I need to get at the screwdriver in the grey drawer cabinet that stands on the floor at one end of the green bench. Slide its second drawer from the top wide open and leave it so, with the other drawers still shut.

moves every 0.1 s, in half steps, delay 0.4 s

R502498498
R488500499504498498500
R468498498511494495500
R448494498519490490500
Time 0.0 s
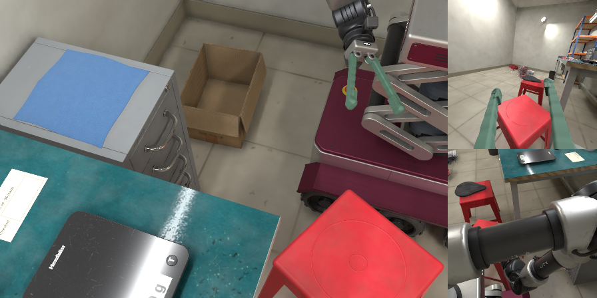C556 R566693398505507400406466493096e536612490

R432490496528488487500
R426484492534490488500
R431478488536492488500
R439478489535494490500
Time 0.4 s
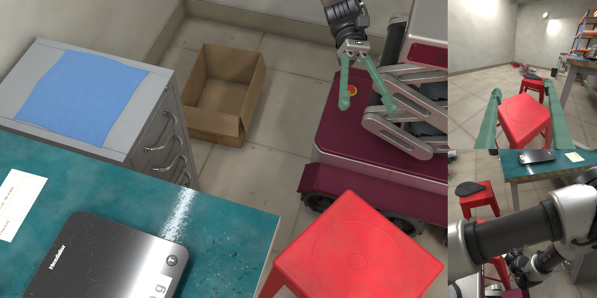C556 R561693398509512401406469488096e536607488

R445480490535496492496
R449482490537500494500
R453484491537502496500
R458488493536504500500
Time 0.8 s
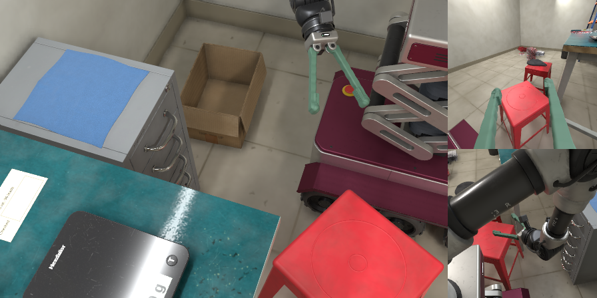C556 R546689397519535408405484474096e539583472

R460494498538506502497
R460500502538508504500
R461504504538508506500
R459508506535510510500
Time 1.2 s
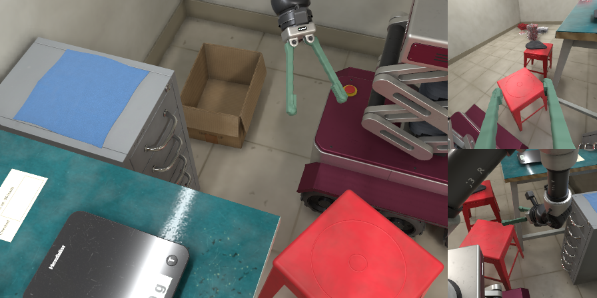C556 R534685395522557421405495471092e548566457

R459512508535510514495
R457518509534510516500
R455522509532512518497
R453526507530512519500
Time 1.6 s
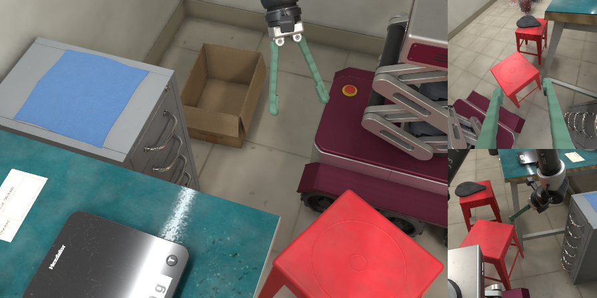C556 R525686396515578439403500475089e556557444

R451528505530512521500
R452532499529514525500
R454534495527514527495
R456536495525514527500
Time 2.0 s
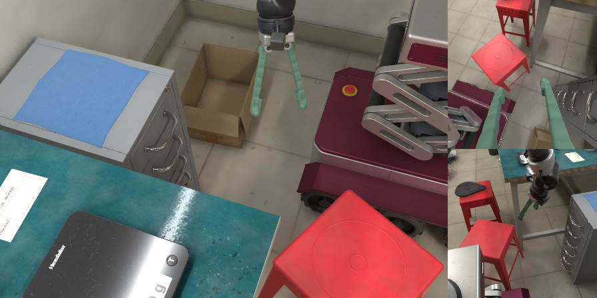C556 R515690398501591459402494483081e561555433

R458538493523514527500
R462542494523514529500
R464544496523516529495
R470546501521516528500
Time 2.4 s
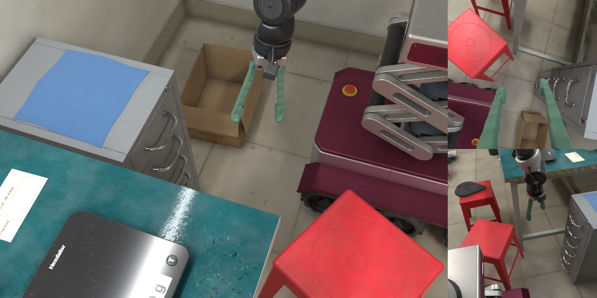C556 R504697397482596479403479490076e564558420

R475548503521518530500
R477548508519518530500
R481550510517518530497
R480550516513520530500
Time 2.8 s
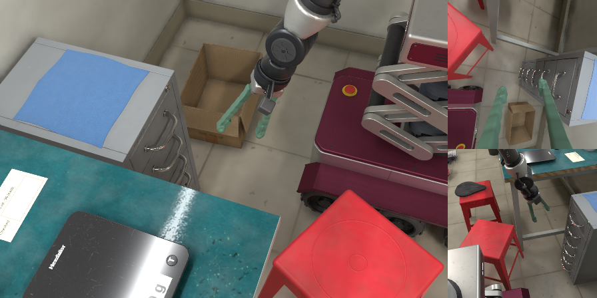C556 R495705396464593495407464496071e566567405

R482552518511520531500
R482554516506520533500
R480556516500520532500
R481552512497516530500
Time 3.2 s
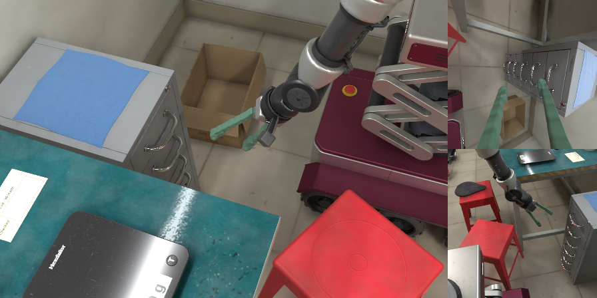C556 R489716398443581515418442502068e567582392

R483544510493512525500
R487534507492508519500
R489522505492504513500e487548505
R496512502495502508500
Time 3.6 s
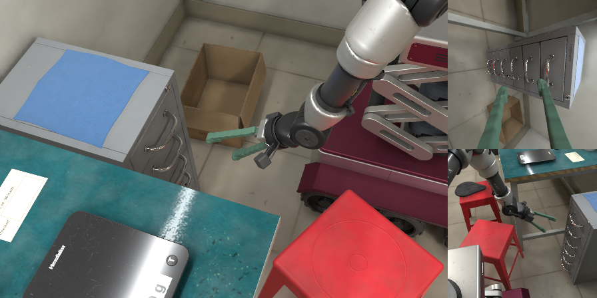C556 R484728401430566527435425512068e565601384

R500504500
hold
hold
hold
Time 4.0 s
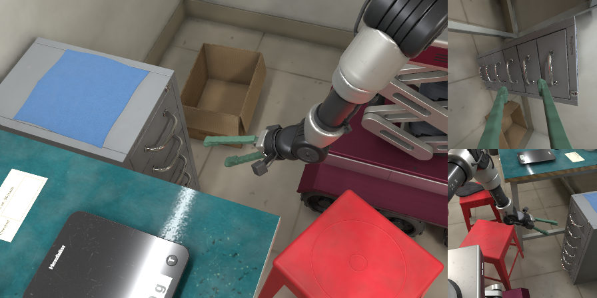C556 R481735402423558528446418520068e564615382

hold
hold
hold
R502496500
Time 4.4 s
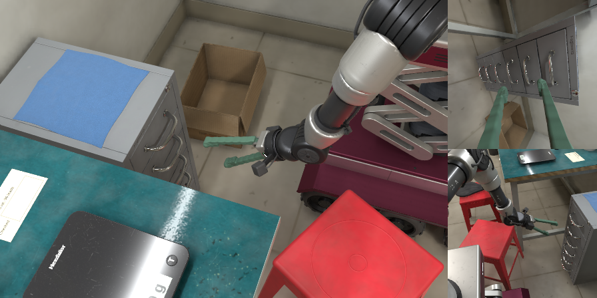C556 R480735402423557528446418520068e564616382

hold
hold
R498500500500500500487
R479510506
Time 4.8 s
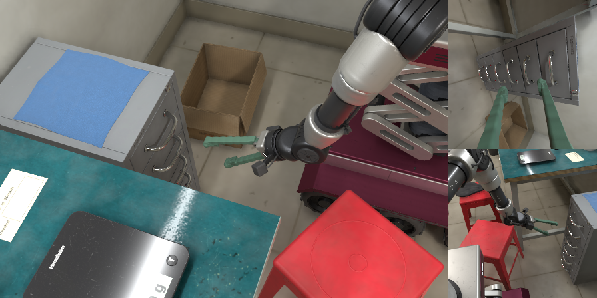C556 R480735402423557528446418520068e564616382

R456520511500500500467
R438530517
R427534520500500500500
R427540520
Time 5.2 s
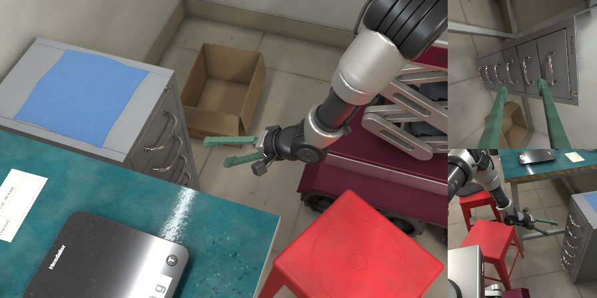C556 R480735402423557528446418520063e564616382

R431540521
R443534520
R458528515
R471520511
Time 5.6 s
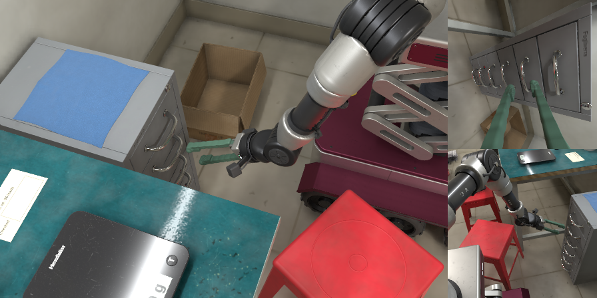C556 R465743406423557529446418520035e557624388

R479514510
R491506505
hold
R502496500
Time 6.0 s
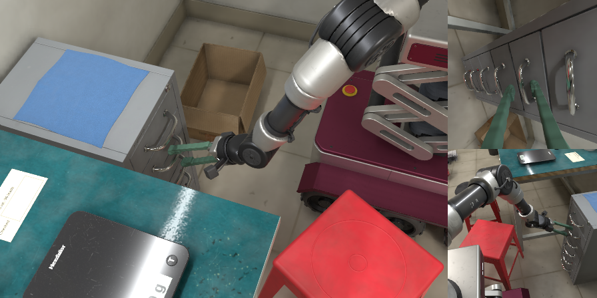C556 R453750410423557529446418520035e551636396

R502496500500500500465
hold
hold
hold
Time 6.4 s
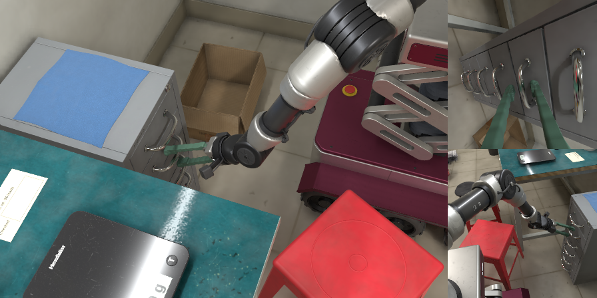C556 R451752411423557529446418520035e550640398

hold
hold
hold
hold
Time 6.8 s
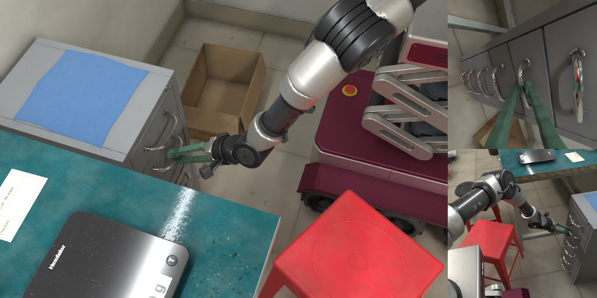C556 R451752411423558529446418520007e550640398

hold
hold
hold
hold
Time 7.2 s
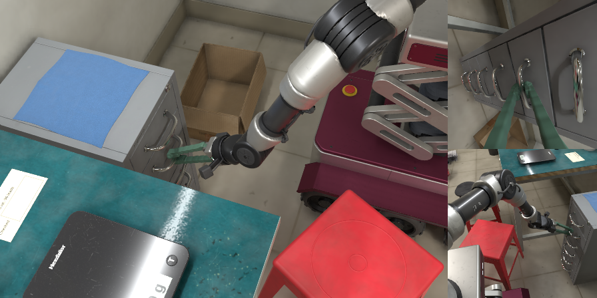C556 R451752411423558529446418521007e550640398

R517496496e502514500
R531496489
R550496483
R569496475
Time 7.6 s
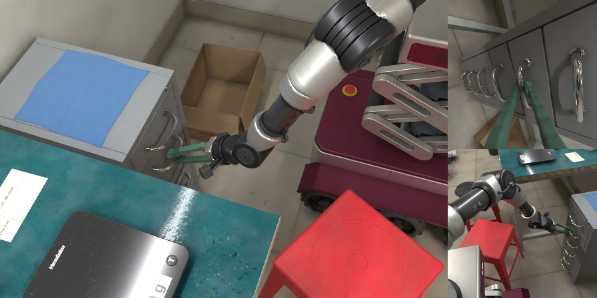C556 R451752411423558529446418521007e550640398

R584494471
R588494470
R588494470e534490464
R590494470
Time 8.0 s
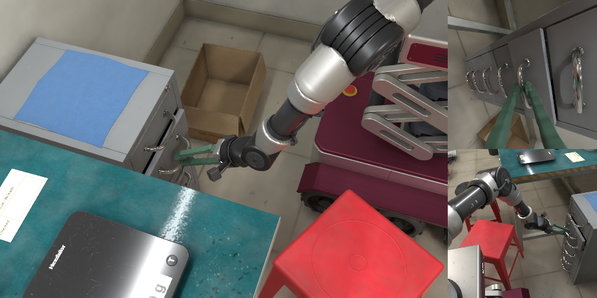C556 R457752409423557529447418521007e552638395

R590494468
R592494468
R590494468
R590494468
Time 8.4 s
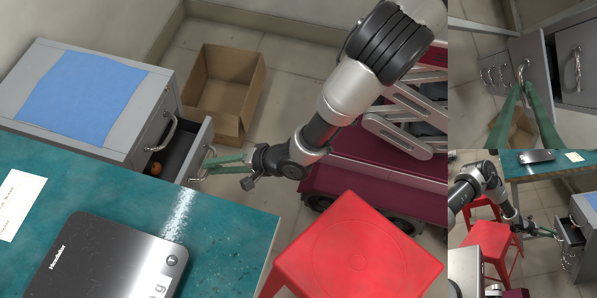C556 R476752402423557528447418521007e560633385

R592494468e544496469
R590494470e544496471
R580494473e532496479
R567494477e519496488
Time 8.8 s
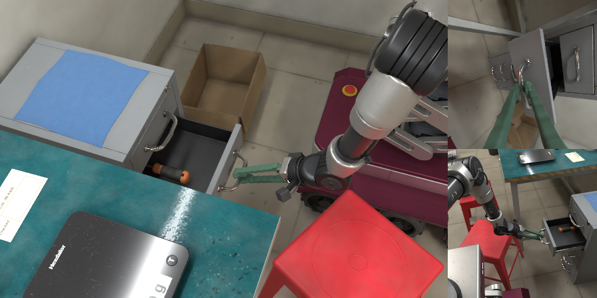C556 R495752394423557528447418521007e570631377

R556494482
R546494487
R533494492
R523494494
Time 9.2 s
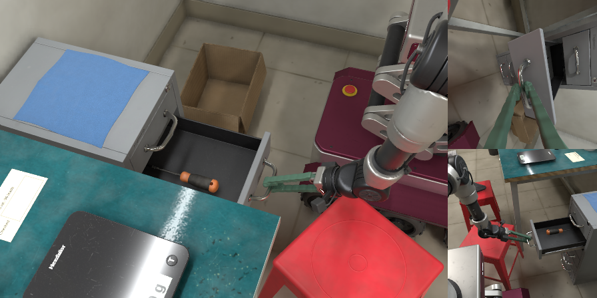C556 R511752388423557528447418521007e581629369

R514494498
hold
hold
hold
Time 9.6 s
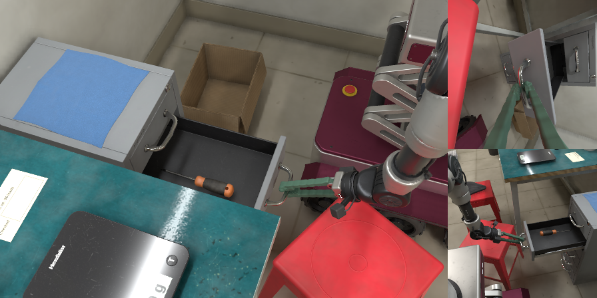C556 R522752384423557528447418521007e585629367

R502494502502500498528
hold
hold
R502500500502498498500
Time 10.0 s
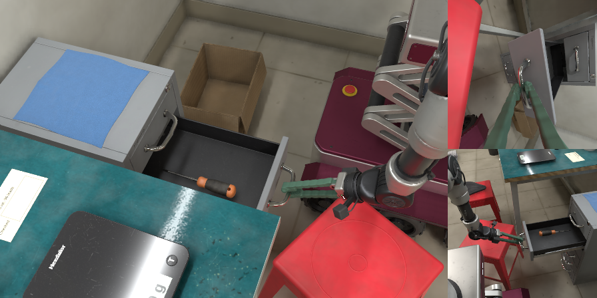C556 R522752384423557528447418521007e586629366

hold
hold
R509492495
R523480491
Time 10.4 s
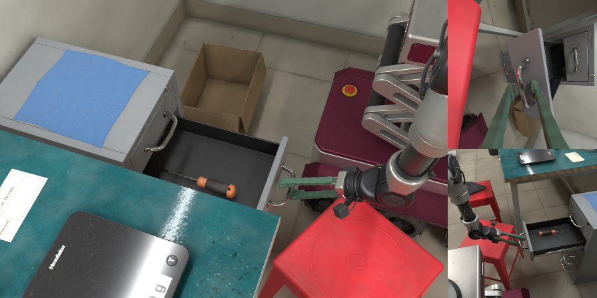C556 R523751384423557529446418521035e586628366

R540464484500500502509
R552446482
R557430478500502500540
R555424478500502500540
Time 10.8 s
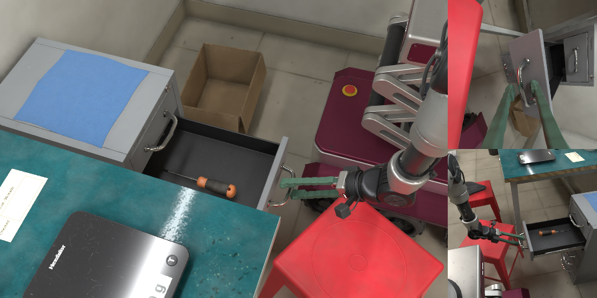C556 R524750384423558528446418520035e586628366

R546430483502502500538e505434507
R534440488e499442510
R521458492e495462509
R510482497
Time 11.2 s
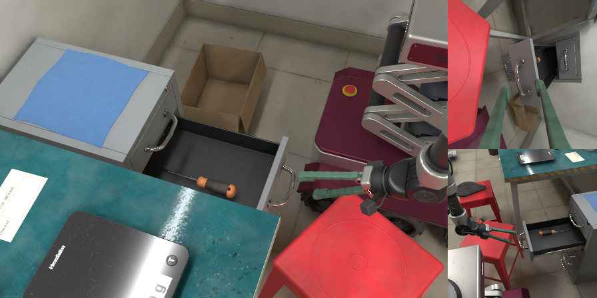C556 R534740380423557528446418520058e593616364

hold
hold
hold
hold
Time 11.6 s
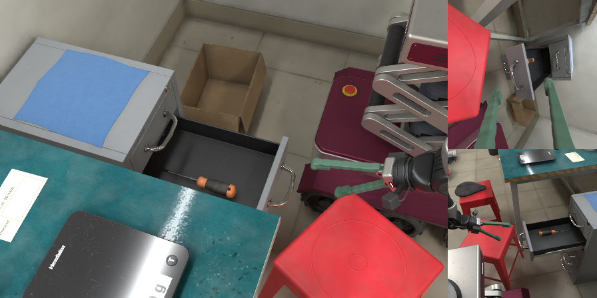C556 R542727377423558529446418520096e596604364

hold
R500500498
hold
R500500498
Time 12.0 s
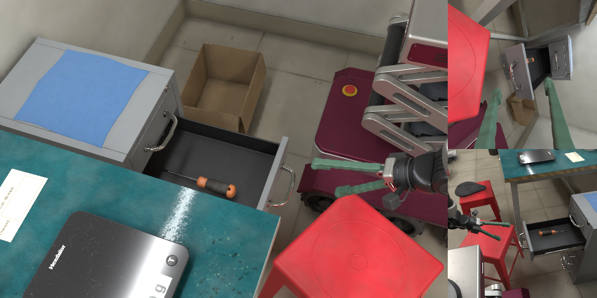C556 R541727378423557529446418520096e596604364

hold
hold
hold
hold
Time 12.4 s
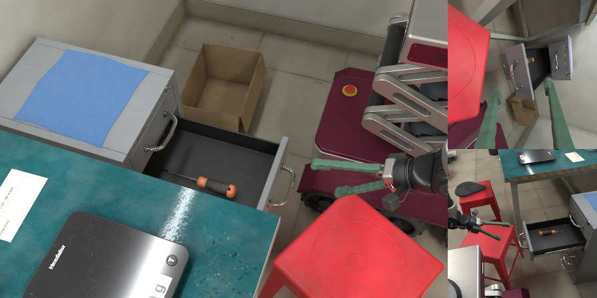C556 R541727377423557529446418520096e596604364

hold
hold
hold
hold
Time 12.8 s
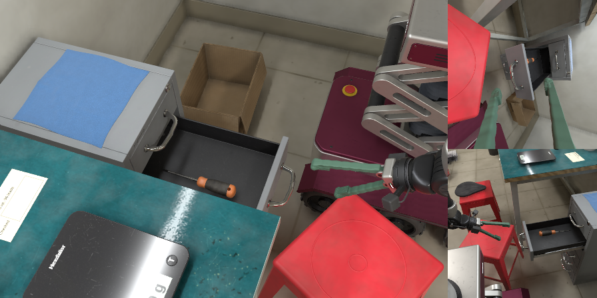C556 R541727377423557529446418520096e596604364

hold
hold
hold
hold
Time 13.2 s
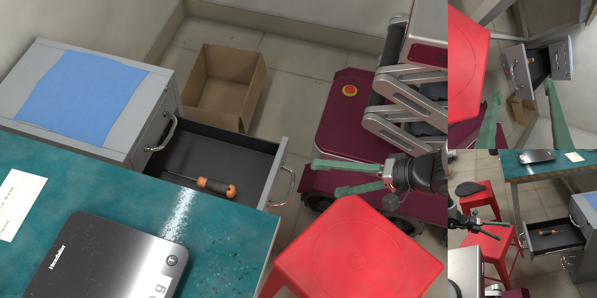C556 R541727377423557529446418520096e596604364

hold
hold
hold
hold
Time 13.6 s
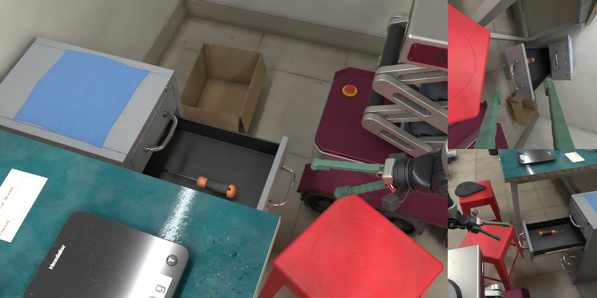C556 R541727377423557529446418520096e596604364

hold
hold
hold
hold
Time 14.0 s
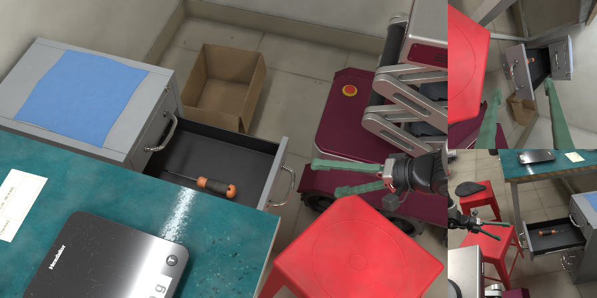C556 R541727377423557529446418520096e596604364

done
